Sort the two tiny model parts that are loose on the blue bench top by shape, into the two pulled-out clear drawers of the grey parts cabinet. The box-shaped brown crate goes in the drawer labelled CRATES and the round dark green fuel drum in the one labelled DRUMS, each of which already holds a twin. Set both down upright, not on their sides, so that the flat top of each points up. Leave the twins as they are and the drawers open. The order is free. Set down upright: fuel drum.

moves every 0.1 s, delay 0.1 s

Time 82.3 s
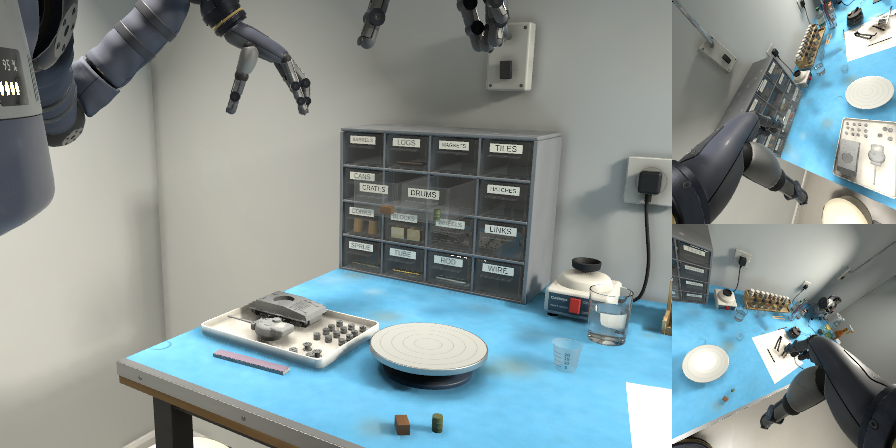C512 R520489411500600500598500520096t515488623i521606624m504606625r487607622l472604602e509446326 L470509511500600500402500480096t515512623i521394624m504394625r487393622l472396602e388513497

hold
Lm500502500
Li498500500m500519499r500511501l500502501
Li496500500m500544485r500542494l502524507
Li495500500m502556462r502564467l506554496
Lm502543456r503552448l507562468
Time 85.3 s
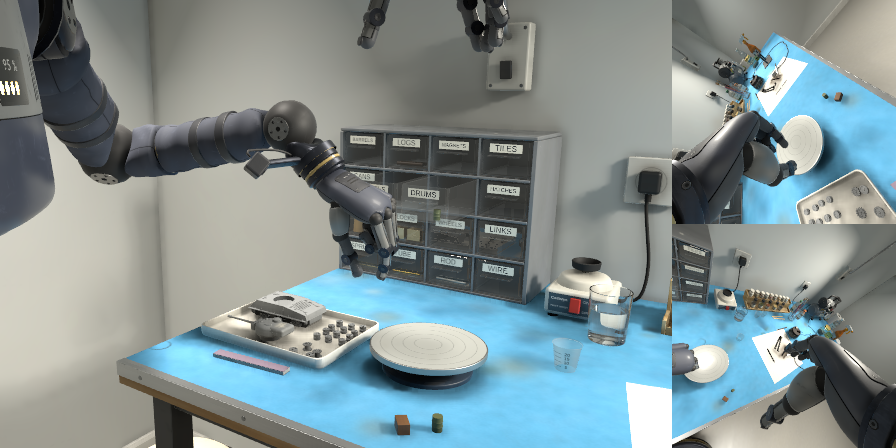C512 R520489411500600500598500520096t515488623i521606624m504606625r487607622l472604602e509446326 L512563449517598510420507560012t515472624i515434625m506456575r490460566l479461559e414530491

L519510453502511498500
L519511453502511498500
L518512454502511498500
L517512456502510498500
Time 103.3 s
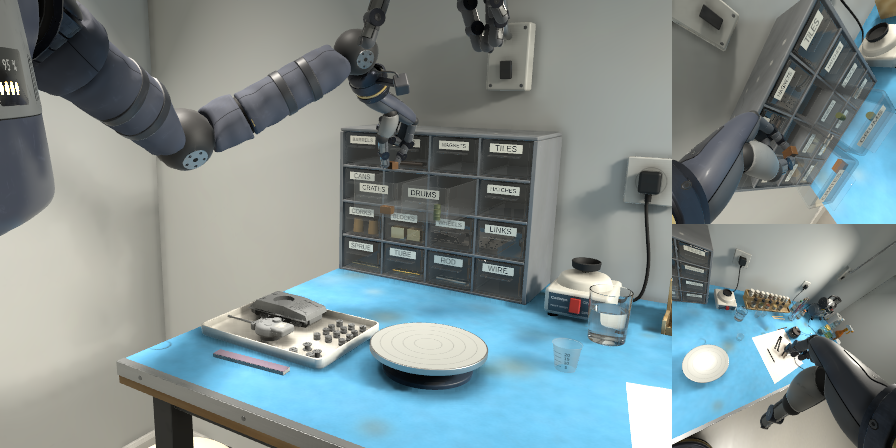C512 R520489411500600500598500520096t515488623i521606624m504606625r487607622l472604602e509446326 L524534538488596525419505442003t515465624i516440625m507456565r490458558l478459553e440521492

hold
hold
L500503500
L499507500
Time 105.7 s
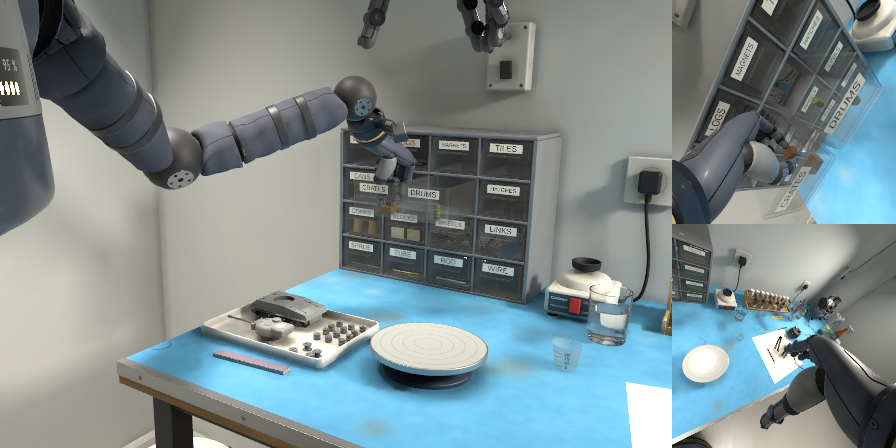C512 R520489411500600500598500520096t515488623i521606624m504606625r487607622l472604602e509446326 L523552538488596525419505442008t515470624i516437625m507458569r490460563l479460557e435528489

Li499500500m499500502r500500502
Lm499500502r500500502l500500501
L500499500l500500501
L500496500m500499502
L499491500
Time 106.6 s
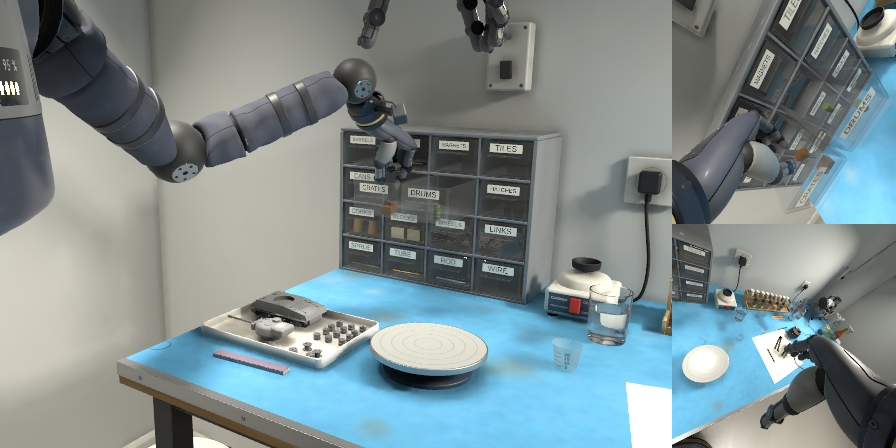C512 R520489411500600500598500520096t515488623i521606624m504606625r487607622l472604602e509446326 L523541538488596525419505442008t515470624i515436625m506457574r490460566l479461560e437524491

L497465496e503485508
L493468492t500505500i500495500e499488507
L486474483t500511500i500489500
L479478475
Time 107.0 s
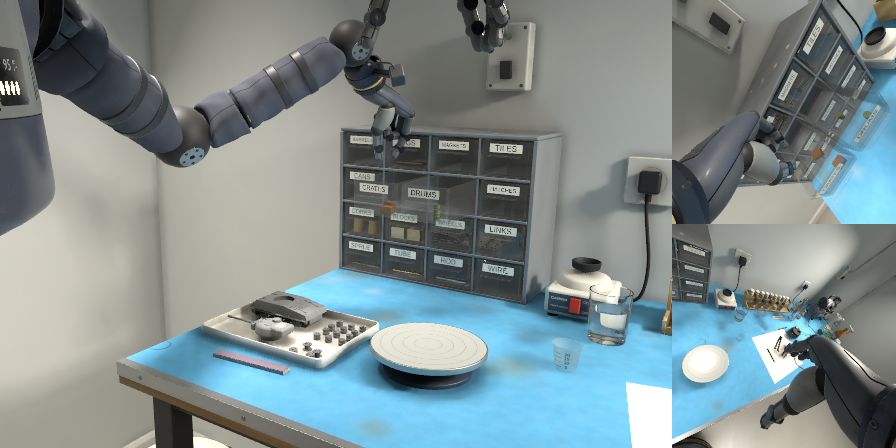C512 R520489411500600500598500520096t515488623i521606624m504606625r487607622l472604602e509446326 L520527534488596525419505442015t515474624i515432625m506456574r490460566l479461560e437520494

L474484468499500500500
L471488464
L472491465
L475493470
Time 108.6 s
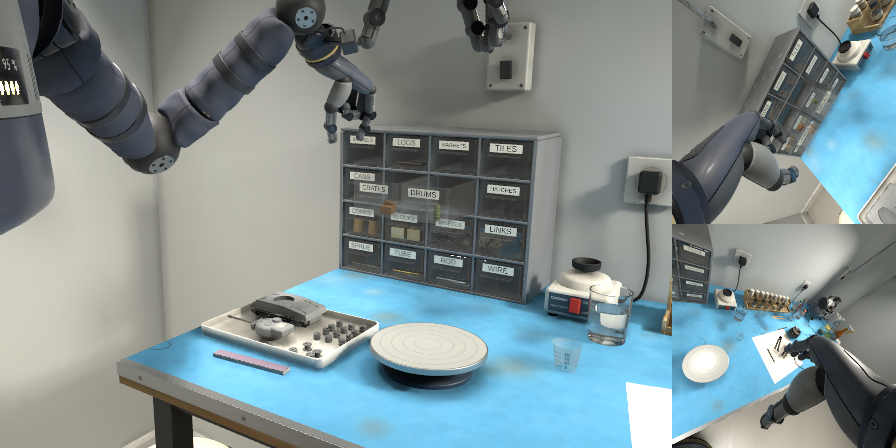C512 R520489411500600500598500520096t515488623i521606624m504606625r487607622l472604602e509446326 L503520513488596524419505442025t515481624i515425625m506456574r490460566l479461560e426523495

done
